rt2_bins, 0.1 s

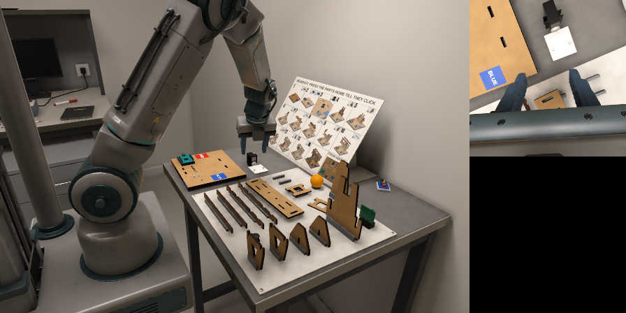R 495 231 971, 11 34 -93, 95 -30 1, 56. Base. Camera 63 -554 1370, 38 82 -43, 90 -43 -1

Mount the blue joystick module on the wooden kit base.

0 141 114 128 129 128 123 125 128 128 128
